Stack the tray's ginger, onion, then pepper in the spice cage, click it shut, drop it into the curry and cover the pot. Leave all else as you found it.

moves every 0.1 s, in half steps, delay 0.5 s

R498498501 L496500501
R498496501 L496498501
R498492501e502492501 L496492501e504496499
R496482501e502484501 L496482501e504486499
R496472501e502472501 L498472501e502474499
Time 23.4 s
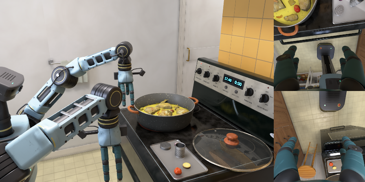C520 R476618401500600500480500598112t519434631i519566631m481566631r481434631e426582345 L484603500500600500520500402112t519566631i519434631m481434631r481566631e414580507

R496462501e502462501 L496462501e504464499
R498452501e502452501 L496454501e504456499
R498444501e501446504 L496444501e505452496
R498434501e502442506 L498436501e510452491
R496432501e502440506 L498432499e511452488
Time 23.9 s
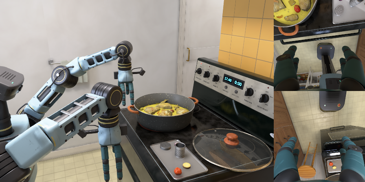C520 R476617401500600500480500598112t519434631i519566631m481566631r481434631e426580345 L484602500500600500520500402112t519566631i519434631m481434631r481566631e414578507

R496434501e501442504 L498434499e510450491
R498440501e503442503 L496440501e505446496
R498442501e502444501 L496444501e502446499
R498442501e502444501 L496444501e502446499
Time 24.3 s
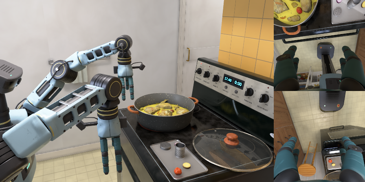C520 R476608401500600500480500598112t519434631i519566631m481566631r481434631e426572346 L484593500500600500520500402112t519566631i519434631m481434631r481566631e414570507

R496442501e502444501 L496442501e504446499
R496440501e501442502 L496440501e504446499
R496440501e501442504 L496440501e505446496
R498442501e501442504 L496442501e504446499
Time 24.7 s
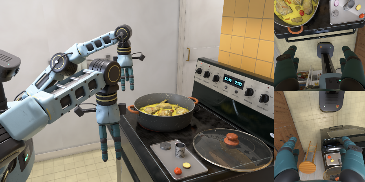C520 R476598401500600500480500598112t519434631i519566631m481566631r481434631e426562346 L484584500500600500520500402112t519566631i519434631m481434631r481566631e415561506

R498440501e503444503 L496442501e503446497
R498442501e502444501 L496444501e502446499
R496440501e503444503 L496442501e503448497
R496444501e502444501 L496444501e504448499
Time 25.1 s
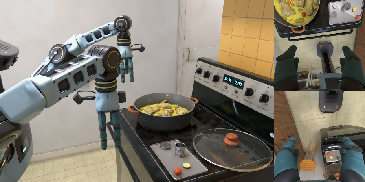C520 R476589401500600500480500598112t519434631i519566631m481566631r481434631e426553346 L484574500500600500520500402112t519566631i519434631m481434631r481566631e415552506

R496446501e502444501 L496446501e502446499
R498444501e502444501 L496444501e504446499
R498442501e503442503 L496442501e504446499
R498438501e501442504 L496440499e505448496
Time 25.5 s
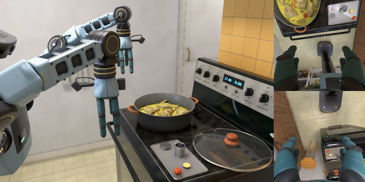C520 R476580401500600500480500598112t519434631i519566631m481566631r481434631e426543346 L484565500500600500520500402112t519566631i519434631m481434631r481566631e415543506

R496442501e501444504 L496444499e504448499
R496444501e502444501 L496444501e504448499
R496444501e502444501 L496446501e502446501
R496442501e502444501 L496442501e504446499
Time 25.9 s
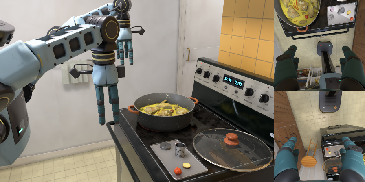C520 R476569401500600500480500598112t519434631i519566631m481566631r481434631e426534346 L484555500500600500520500402112t519566631i519434631m481434631r481566631e415533506

R498440501e503442503 L496442501e503446497
R498442501e503442503 L496442501e503446497
R498442501e503442503 L496442501e504446499
R496442501e502442501 L496444501e502444499
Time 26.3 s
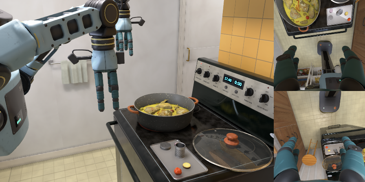C520 R476561401500600500480500598112t519434631i519566631m481566631r481434631e426525346 L484546500500600500520500402112t519566631i519434631m481434631r481566631e415524506

R496442501e502442501 L494442502e502444499
R496444501e502444501 L494446502e501444502
R496450501e502446501 L494450502e499444504
R496458501e502450499 L496460501e496446507
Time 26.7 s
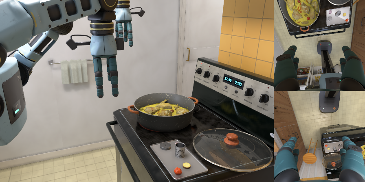C520 R476552401500600500480500598112t519434631i519566631m481566631r481434631e426516346 L484537500500600500520500402112t519566631i519434631m481434631r481566631e415515506

R496468501e502462499 L496468501e499460504
R498478501e502476501 L496480501e501476502
hold
hold
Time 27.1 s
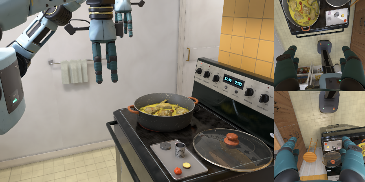C520 R476543401500600500480500598112t519434631i519566631m481566631r481434631e426506346 L484528500500600500520500402112t519566631i519434631m481434631r481566631e414505506

hold
R496498501
hold
hold
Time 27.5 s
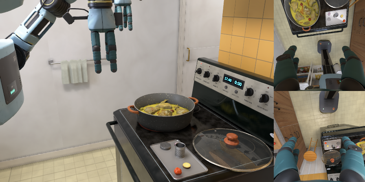C520 R476538401500600500480500598112t519434631i519566631m481566631r481434631e426501345 L484523500500600500520500402112t519566631i519434631m481434631r481566631e414499507

Rt500509500i500491500m500491500r500509500 L476500509
Rt500512500i500488500m500488500r500512500 L456500521e460480549
Rt500511500i500489500m500489500r500511500 L430498533e436476581
Rt500511499i500490499m500490499r500510499 L414498542e430486595
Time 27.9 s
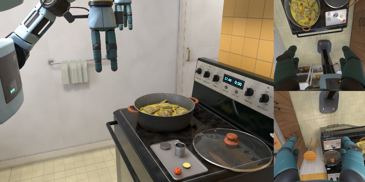C520 R476538401500600500480500598112t519434631i519566631m481566631r481434631e426501345 L484523500500600500520500402112t519566631i519434631m481434631r481566631e414499507

Rt500511500i500489500m500489500r500511500 L410496543e431494593
Rt500511500i500489500m500489500r500511500 L418498540e437500579
Rt500512500i500488500m500488500r500512500 L432498532e454506563
Rt500512500i500489500m500489500r500511500 L448498523e468512549
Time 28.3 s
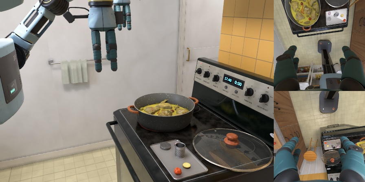C520 R476538400500600500480500598097t519444631i519557632m481557632r481443632e426501345 L481523502500600500520500402112t519566631i519434631m481434631r481566631e408496514

Rt500512500i500489500m500489500r500511500 L468498513e484512532
Rt500505500i500489500m500489500r500511500
Rt500505500i500495500m500495500r500505500
Ri500495500m500495500r500505500
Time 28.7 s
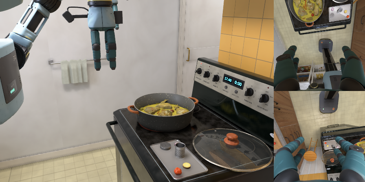C520 R475538401500600500480500598072t519457631i519545631m481545631r481455631e426501345 L467523508501600500520500402112t519566631i519434631m481434631r481566631e396495528

Rt500507499i500491498m500491498r500509498
Rt500501500i500498500m500498500r500502500
hold
Ri500502500m500502500r500498500 L496498499
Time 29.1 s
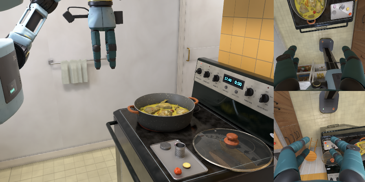C520 R476538401500600500480500598047t519469631i519532631m481532631r481468631e426501345 L462523511500600500520500402112t519566631i519434631m481434631r481566631e394497532

R494498500i500501500m500501500r500499500 L494498500
hold
hold
R496498499
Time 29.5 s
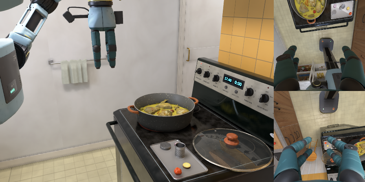C520 R476538401500600500480500598040t519472631i519528631m481528631r481472631e426501345 L462523511500600500520500402112t519566631i519434631m481434631r481566631e394497532

hold
hold
B501500502
B503499509
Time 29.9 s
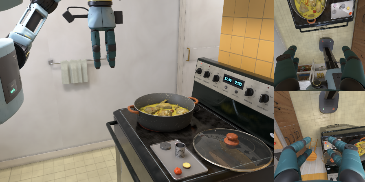C520 R475538401500600500480500598041t519471631i519529631m481529631r481471631e426501345 L462523511500600500520500402112t519566631i519434631m481434631r481566631e394497532

B506498518
B509496528
B512495538
B516494547
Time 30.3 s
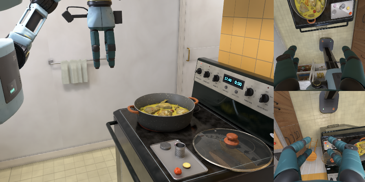C520 R475538401500600500480500598041t519471631i519529631m481529631r481471631e426501345 L462523511500600500520500402112t519566631i519434631m481434631r481566631e394497532

B519494555
B521493562
B523492569
B525492574
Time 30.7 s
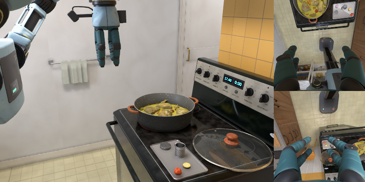C520 R480538407500600500474500597041t519471631i519529631m481529631r481471631e436501350 L460523516500600500526500403112t519566631i519434631m481434631r481566631e390497533

B526492579
B527492582
B528491584
B529491585
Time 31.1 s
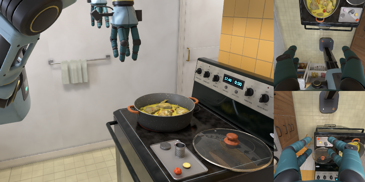C520 R493538429500600500457500590041t519471631i519529631m481529631r481471631e459501363 L453523532500600500544500410112t519566631i519434631m481434631r481566631e381497536

B529491585
B528491583
B526491580
B525492576
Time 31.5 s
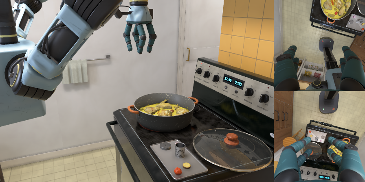C520 R501538455500600500439500579041t519471631i519529631m481529631r481471631e484501387 L441523548500600500561500421112t519566631i519434631m481434631r481566631e369497537

B524492570
B522493564
B519493558
B516494550
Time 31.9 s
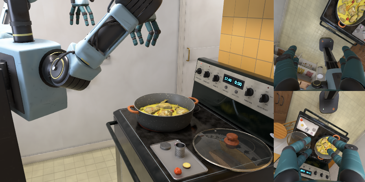C520 R505538488500600500422500562041t519471631i519529631m481529631r481471631e504501417 L424523563500600500578500438112t519566631i519434631m481434631r481566631e356497535

B513495541
B511497531
B507497522
B504498512
